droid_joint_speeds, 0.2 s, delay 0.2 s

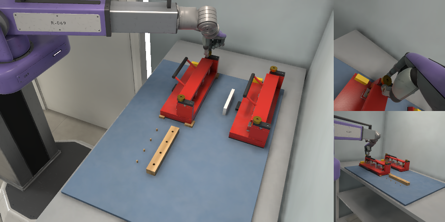R joints -32 87 194 34 -69 -65, 607 468 127, -1 0 -100, 1 100 0, 6, tips 15 30 122, 16 66 123, 6 36 87, -8 31 78, -18 32 70. Torso joints 668. Base. Camera 943 -554 820, -33 64 -69, 89 46 0

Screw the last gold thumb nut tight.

[-0.34, 0.00, -0.086, -1.73, 0.42, 2.98, 1.00, 0.007, 0.001, 0.002, 0.004, -0.004, -0.001, 0.000, -0.008, -0.018, 0.001, -0.005, -0.016, 0.003, 0.001, -0.016, 0.000, 0.000, 0.000, 0.00]
